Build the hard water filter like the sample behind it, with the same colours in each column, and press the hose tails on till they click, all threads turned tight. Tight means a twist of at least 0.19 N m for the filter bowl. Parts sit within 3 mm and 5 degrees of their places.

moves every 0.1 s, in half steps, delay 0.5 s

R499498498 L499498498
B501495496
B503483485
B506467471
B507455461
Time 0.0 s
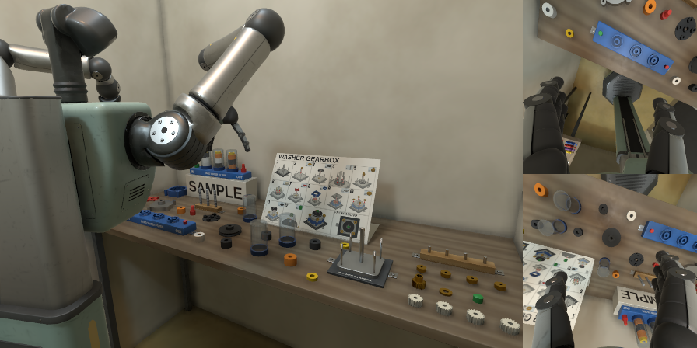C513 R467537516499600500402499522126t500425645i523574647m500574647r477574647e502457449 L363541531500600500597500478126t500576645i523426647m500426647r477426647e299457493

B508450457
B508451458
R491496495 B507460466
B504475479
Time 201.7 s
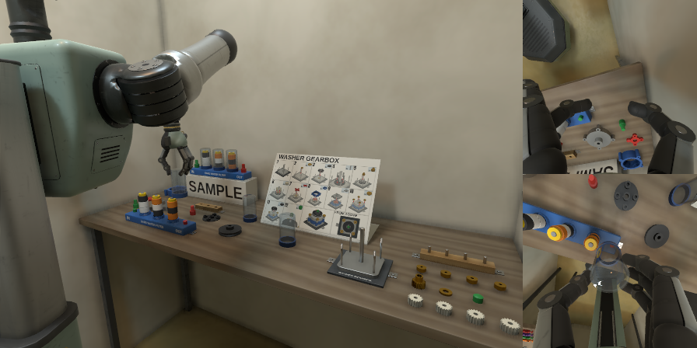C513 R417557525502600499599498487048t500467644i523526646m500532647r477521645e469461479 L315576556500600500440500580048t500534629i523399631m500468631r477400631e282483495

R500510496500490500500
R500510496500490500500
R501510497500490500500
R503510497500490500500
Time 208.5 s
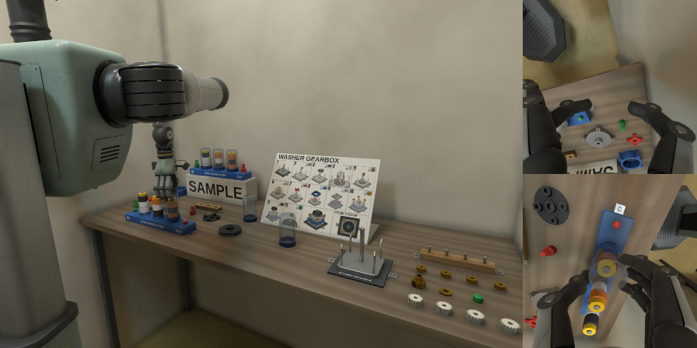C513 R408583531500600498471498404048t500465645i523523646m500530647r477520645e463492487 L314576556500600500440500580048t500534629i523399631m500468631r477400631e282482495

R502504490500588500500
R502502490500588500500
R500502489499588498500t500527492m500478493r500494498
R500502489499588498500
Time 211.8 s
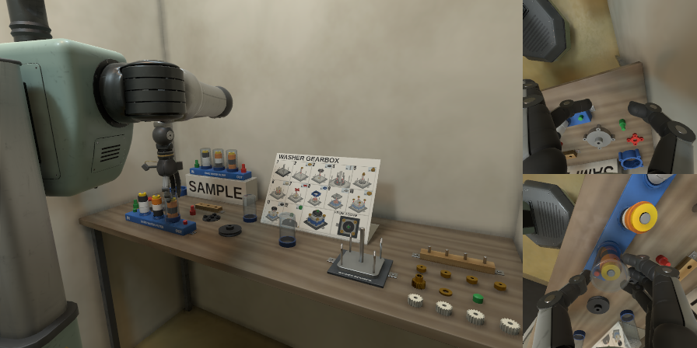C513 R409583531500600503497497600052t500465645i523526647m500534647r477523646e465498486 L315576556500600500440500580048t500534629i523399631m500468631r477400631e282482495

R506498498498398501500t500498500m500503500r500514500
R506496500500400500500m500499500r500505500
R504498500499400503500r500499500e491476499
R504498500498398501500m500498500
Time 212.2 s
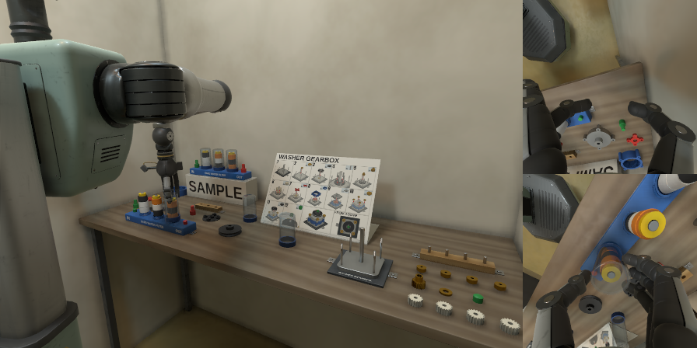C513 R409584531500600502477498597055t500463645i523528646m500536647r477526646e465492487 L315576556500600500440500580048t500534629i523399631m500468631r477400631e282483495

R503498501500400500500
R500498500500400500500e480476500
R500498500500402500500
R501498497498402501500
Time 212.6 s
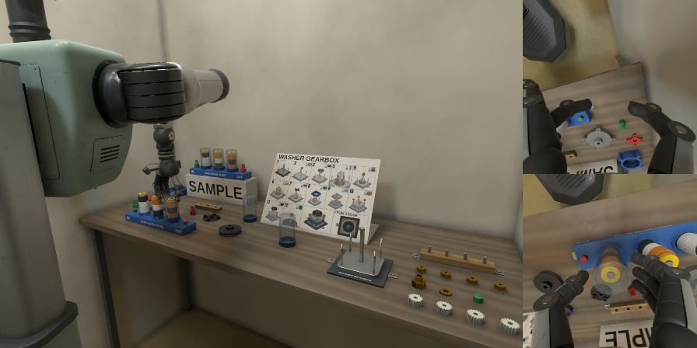C513 R409584530499600501416498555065t500459645i523539646m500541647r477541646e464486486 L314576556500600500440500580048t500534629i523399631m500468631r477400631e282483495

R503498497498398501500e473474498
R502496499500400500500
R502496499500398500500
R501498497498400501500e485494500
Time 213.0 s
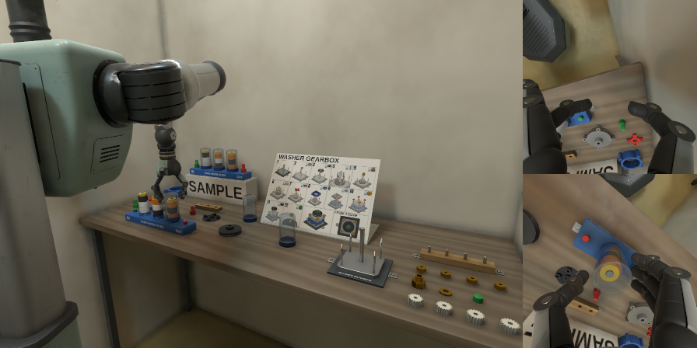C513 R409584531498600499402498480063t500459645i523539646m500540647r477539646e461480486 L315576556500600500440500580048t500534629i523399631m500468631r477400631e282482495

R503498497498400501500e490504502
R501500497500402500500e494508502
R501500497500398500500e496508502
R500498496500400500500e492504501
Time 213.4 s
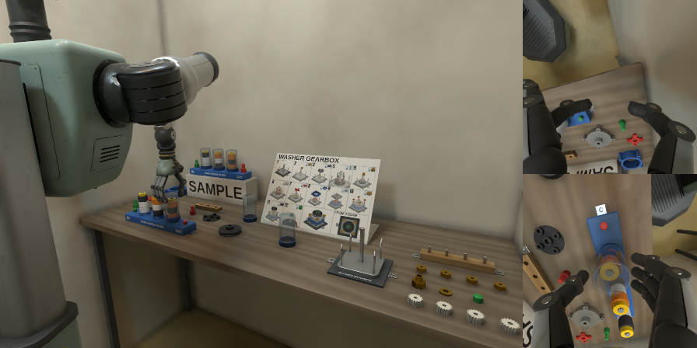C513 R409584531499600498443498418063t500459645i523539646m500540647r477539646e456474486 L315576556500600500440500580048t500534629i523399631m500468631r477400631e282483495

R501498497500398500500e492502501
R501498497498400501500e494500500
R503498497498400501500e494504502
R503498497500398500500e496502502
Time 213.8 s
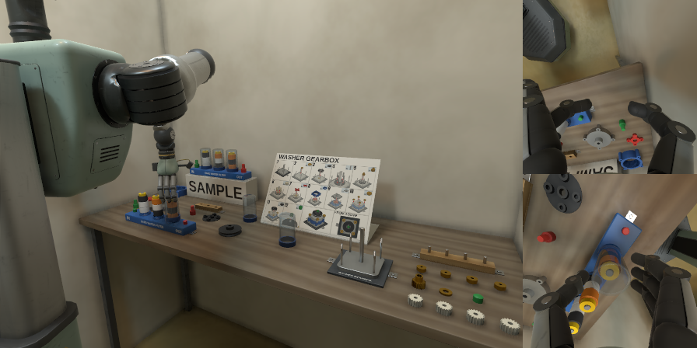C513 R409584531501600498515498401063t500459645i523539646m500540647r477539646e454472486 L315576556500600500440500580048t500534629i523399631m500468631r477400631e282482495

R503498497500398500500e498502501
R501498497500400500500e498502501
R501498497500402500500e498502501
R501498497498398501500e500502500
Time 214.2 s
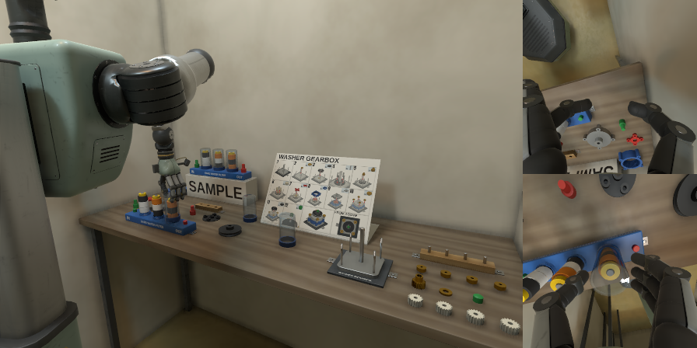C513 R409584531502600499573498432063t500459645i523539646m500540647r477539646e453472485 L315576556500600500440500580048t500534629i523399631m500468631r477400631e282482495

R501500497498406501500
R501498497500444500500
hold
R503498497500496500500
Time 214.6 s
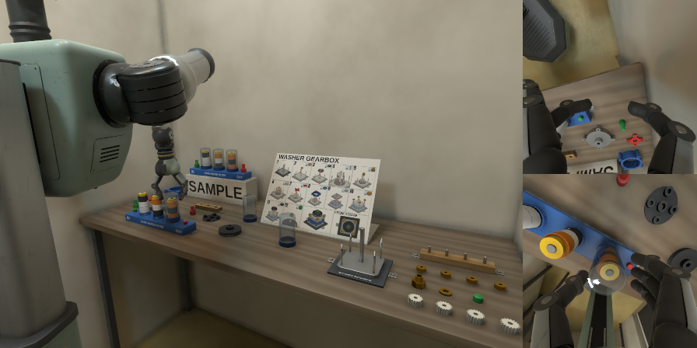C513 R409584531502600500599498511063t500459645i523539646m500540647r477539646e454472485 L315576556500600500440500580048t500534629i523399631m500468631r477400631e282482495

R503500497500500500500
Rt500502500i500498501m500498500r500498501
R501498497500502500500t500505500i500495501m500495500r500495501
R501498497500504500500i500495500r500495500
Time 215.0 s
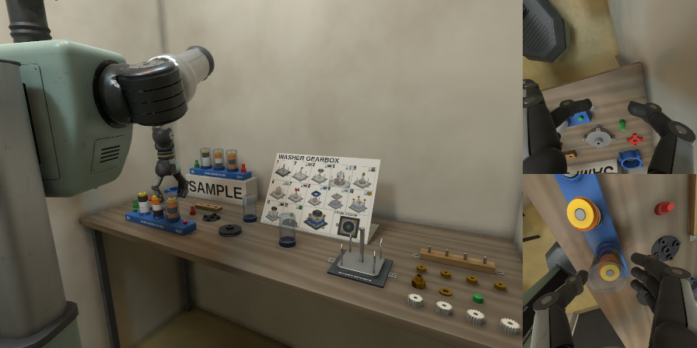C513 R409584531501600501574498567063t500459645i523539646m500540647r477539646e453470485 L315576556500600500440500580048t500534629i523399631m500468631r477400631e282483495

Rt500505500i500495500m500495500r500495500
R501498497500504500500t500499500i500495500m500495500r500495500
R504498498500510500500i500495500m500495500r500495500
R504498498503520501500t500511498i500496499m500495499r500496499
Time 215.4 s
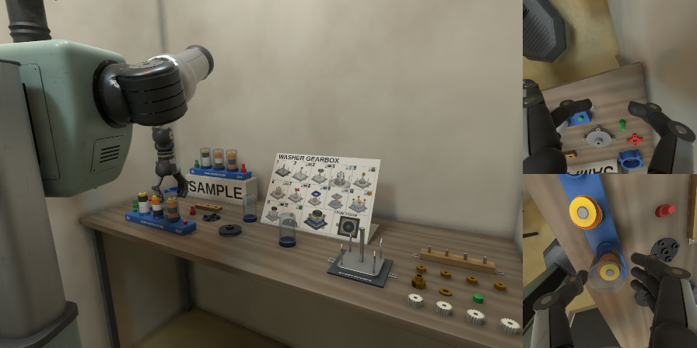C513 R409584531502600501573498568062t500459645i523539646m500539647r477539646e453470485 L315576556500600500440500580048t500534629i523399631m500468631r477400631e282483495

R501498497503554501500t500528492i500489497m500488497r500489497
R503498497500590500500t500542483i500481494m500481494r500481494
R506498500500608500500t500541483i500482495m500478494r500482495
R508498499502610499500t500537485i500484496m500473493
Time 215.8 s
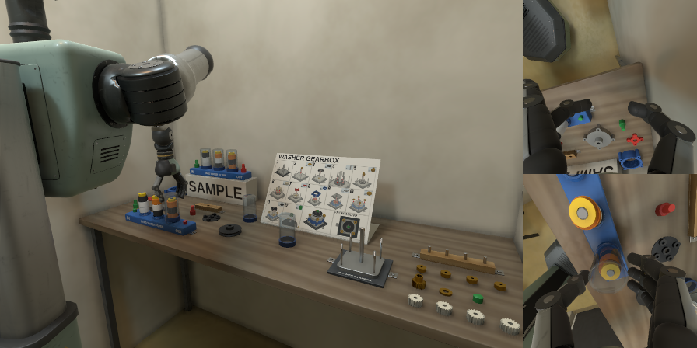C513 R409584531502600501575498566054t500462645i523533647m500534647r477533647e453470485 L315576556500600500440500580048t500534629i523399631m500468631r477400631e282483495

R508498499502610499500t500531489i500488497m500480495r500490498
R508498499502610499500t500526492i500492498m500483496r500494499
R509498496502610499500t500521495i500494499m500486498r500497500
R509498496502610499500t500518496i500496499m500488498r500498500
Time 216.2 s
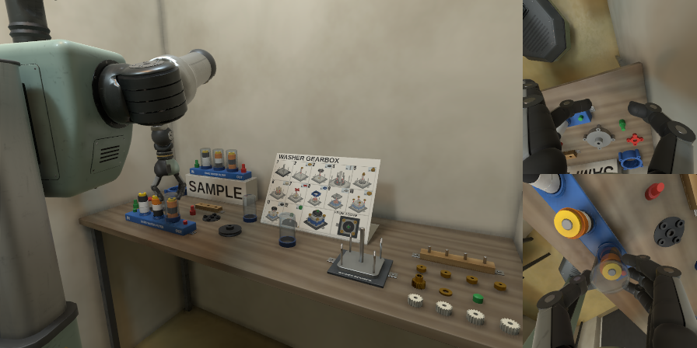C513 R408584530502600501594498533048t500467644i523525645m500533646r477524645e455473486 L314576556500600500440500580048t500534629i523399631m500468631r477400631e282483495

R509498496500608500500t500517496i500497499m500486497r500499500e507520501
R508500494500610500500t500515497i500497500r500499500e503514501
R508500494502608499500e498504501
R508500494502610499500t500515497i500498500m500487498e500500500
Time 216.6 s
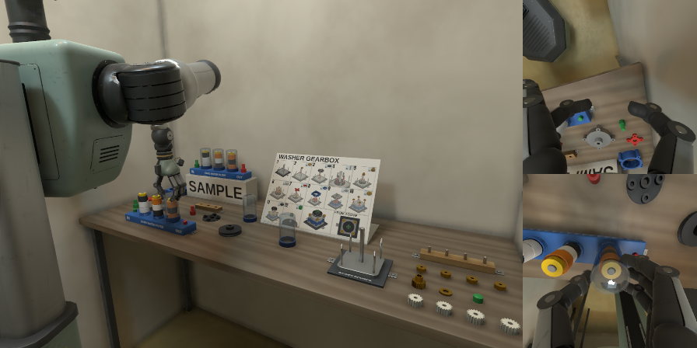C513 R408584531502600499588498453048t500467644i523524645m500533646r477523645e458481487 L314576556500600500440500580048t500534629i523399631m500468631r477400631e282483495

R507500495502608499500t500514497r500500501e498506501
R507500495502610499500e504510500
R506500493500608500500t500513498m500488498e504508500
R506500493500610500500t500512498m500488498r500499500e504508500
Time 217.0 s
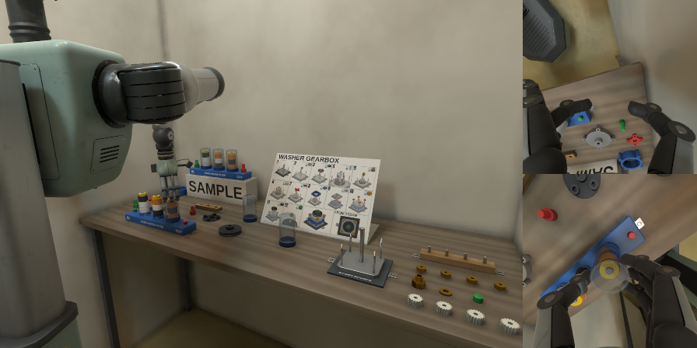C513 R408584531500600498526498404049t500466644i523525645m500532647r477524645e460485487 L314576556500600500440500580048t500534629i523399631m500468631r477400631e282483495

R506500493501608497500t500511498i500499499m500490498e498508501
R504500494501610497500i500499500m500492499e500500500
R504500494502608499500t500509499r500500499e500502500
R504500494500608500500m500488498e500500500
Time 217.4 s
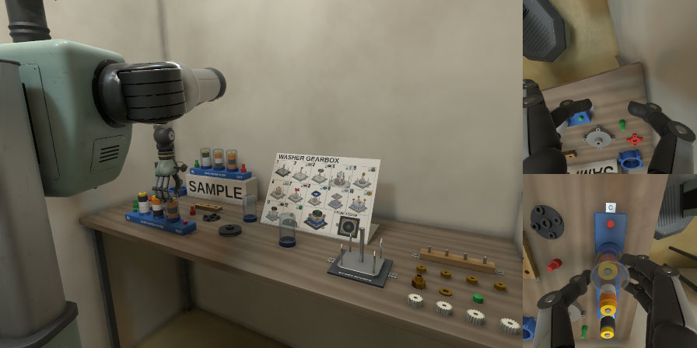C513 R408584531499600498447498415049t500466645i523525646m500533647r477525646e462486487 L314576556500600500440500580048t500534629i523399631m500468631r477400631e282482495

R502500495500608500500e492500501
R502500495501610497500m500489499e490502502
R502500495501610497500t500508498m500491498r500499500e490500502
R501500497502608499500m500492499e490504502
